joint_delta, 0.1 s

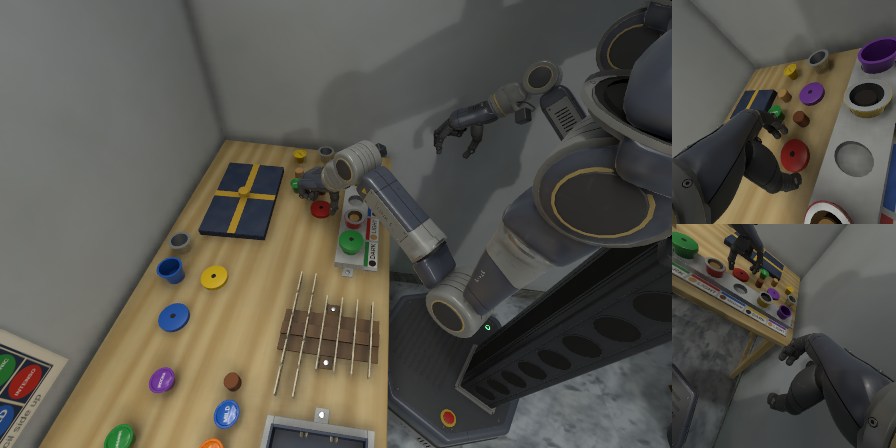R joints 15 -23 6 141 26 -87 -34, 297 -202 109, 1 1 -100, 94 34 1, 54, tips 15 12 124, 24 81 126, 6 81 125, -10 40 66, -21 39 60. L joints -8 10 -5 99 -1 -71 3, 495 111 34, 1 0 -100, -98 17 -1, 65, tips 15 -7 124, 24 -87 125, 6 -87 125, -10 -40 66, -21 -39 60. Torso joints 564. Base. Camera 162 528 595, 36 -53 -77, -80 -60 4

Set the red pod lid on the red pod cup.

R500500500500500500500501t500500500i500500500r500500500l500500500 L500487500475498539501499t500500500i500500500m500500500r500500499l501500499 B500500500
